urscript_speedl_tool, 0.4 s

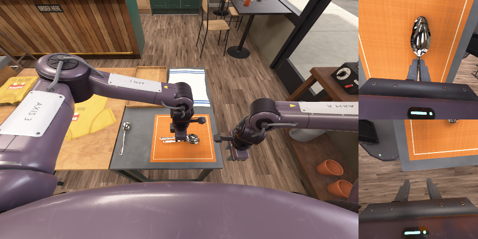R 221 580 191, -1 100 0, -1 0 100, 40. L 4 592 275, -1 100 0, 1 0 -100, 6. Base. Head 0 57. Camera 646, 0 84 54, 100 0 0

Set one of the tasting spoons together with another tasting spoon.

speedl(in_tool([0.002, 0.002, 0.000, 0.00, 0.00, 0.00]), a=5) # right
rq_move(163) # right
speedl(in_tool([0.028, -0.001, 0.063, 0.00, -0.01, 0.00]), a=5) # left
rq_move(255) # left
set_base([0.000, 0.000, 0.000])
set_head([0.00, 0.00])
